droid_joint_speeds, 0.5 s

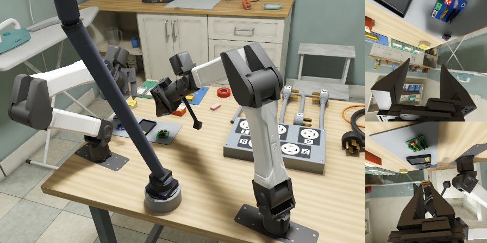R joints 62 17 103 7 63 -26, 242 169 107, -7 83 -55, -99 -14 -9, 19. L joints -1 -50 149 36 114 23, 267 360 100, 63 43 -64, -57 82 -1, 75. Camera -502 -434 697, 69 48 -55, 53 -85 -7

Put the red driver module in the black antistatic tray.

[0.24, 0.55, -0.64, 0.02, 0.63, 0.52, 0.79, -0.96, 0.04, 0.01, -0.16, -0.80, -0.81, 0.00]
